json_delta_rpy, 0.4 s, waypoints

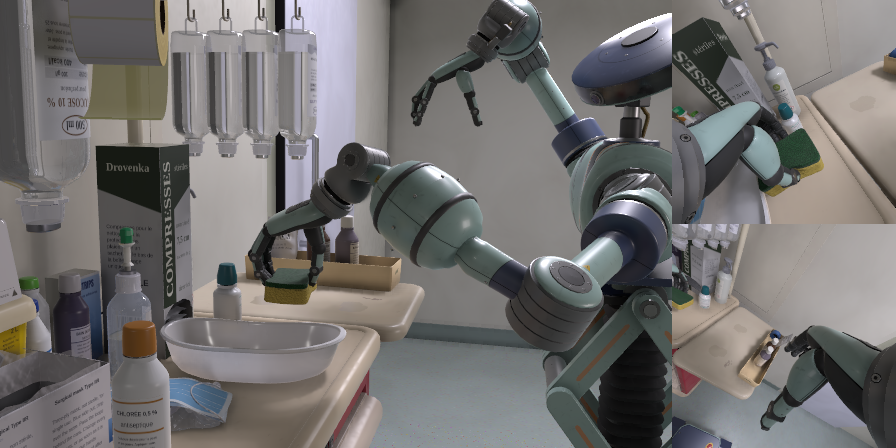R 384 -4 1321, 0 0 -100, 100 0 0, 96, tips 15 -12 123, 21 106 124, 4 106 125, -13 107 122. L 581 396 1089, 10 -18 -98, -99 -5 -10, 51, tips 15 -12 124, 21 -78 125, 4 -78 125, -13 -75 122. Camera 254 1432 1346, 23 -96 -16, -97 -24 1

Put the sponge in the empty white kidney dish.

{"right": {"position": {"x": -0.2, "y": 0.5, "z": 0.6}}, "left": {"position": {"x": 0.8, "y": 93.7, "z": -0.7}, "rotation": {"roll": 0.1, "pitch": -0.3, "yaw": 2.2}, "grip": 0.38, "thumb": {"thumb_x": -0.7, "thumb_y": -4.5, "thumb_z": -0.3}, "index": {"index_x": 0.0, "index_y": 1.2, "index_z": -0.1}, "middle": {"middle_x": 0.1, "middle_y": 0.9, "middle_z": -0.2}, "ring": {"ring_x": 0.1, "ring_y": 2.1, "ring_z": -0.3}}}
